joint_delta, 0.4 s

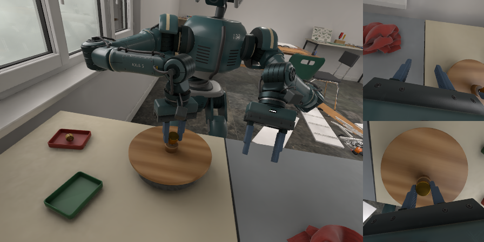R joints 81 44 -77 101 85 -96 -139, 468 -191 114, 1 2 -100, 26 -97 -2, 33. L joints 68 17 -58 93 -137 85 39, 586 17 164, 57 -22 -79, -36 -93 -1, 60. Torso joints 262. Base. Camera 914 -251 460, -83 15 -54, 10 99 12

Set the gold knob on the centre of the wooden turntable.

R497500499501498501501467 B500500500
